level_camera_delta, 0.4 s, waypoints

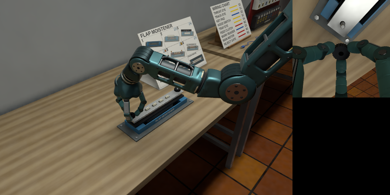R -79 487 607, 0 100 0, 79 0 -61, 24, tips 0 -20 151, 17 10 152, -18 10 151. Base. Camera 590, -3 56 83, 100 5 0

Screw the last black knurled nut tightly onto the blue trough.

R508505534500500500485t500509496i488493494m512493494 B500500500
